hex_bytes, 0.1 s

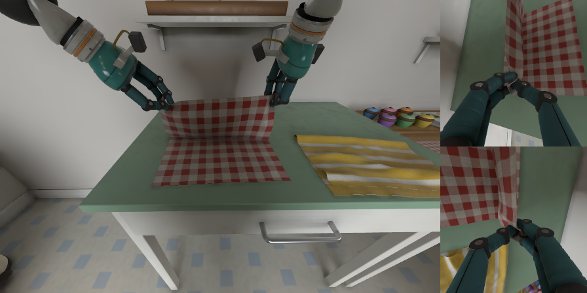R 137 123 379, -5 90 42, -5 -43 90, 0, tips 0 -4 144, 12 3 148, -12 0 147. L -136 124 356, 53 76 37, 2 43 -90, 0, tips 0 4 145, 12 -5 146, -12 -4 147. Base. Head 0 35. Camera 1060, 0 58 82, 100 0 0

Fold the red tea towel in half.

80677882C800800800FFF8008008008008008008008008007F488C81D7F37F67FEFFA800800800800800800800800800800800800800800
